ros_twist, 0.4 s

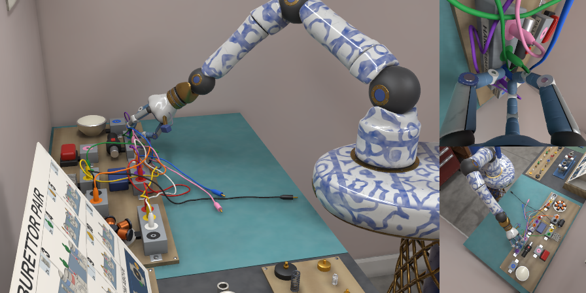R 716 -244 894, 81 -6 -59, 58 -10 81, 11, tips 0 -24 145, 8 3 142, -8 3 142. Base. Camera 407 1186 1476, 4 -91 -41, -100 -4 1

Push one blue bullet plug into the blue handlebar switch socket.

twist: {linear: {x: 0.000, y: -0.001, z: 0.005}, angular: {x: 0.00, y: 0.00, z: 0.00}}
gripper: {position: 0.019}
thumb: {thumb_x: 0.000, thumb_y: 0.017, thumb_z: 0.000}
index: {index_x: 0.055, index_y: 0.030, index_z: 0.038}
middle: {middle_x: -0.057, middle_y: 0.032, middle_z: 0.040}
cmd_vel: {linear: {x: 0.000, y: 0.000}, angular: {z: 0.000}}
